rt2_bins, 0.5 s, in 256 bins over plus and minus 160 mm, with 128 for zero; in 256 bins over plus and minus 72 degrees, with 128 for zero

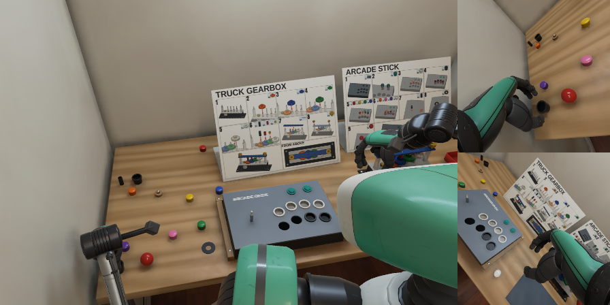R 499 -57 205, 0 0 -100, 79 61 0, 40, tips 15 19 124, 24 74 125, 6 74 125, -10 40 66, -22 39 59. L 270 571 55, -5 7 -100, -85 -53 0, 47, tips 15 -16 124, 24 -77 125, 6 -78 125, -10 -40 66, -21 -39 60. Base. Camera -183 212 789, 77 11 -63, 12 -99 -2

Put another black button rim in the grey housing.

0 128 128 128 128 128 128 149 128 128 128 128 128 128 128 128 128 128 128 128 128 128 128 128 129 122 128 128 128 131 128 128 128 128 128 128 128 128 128 128 128 128 128 128 128 128 128 128
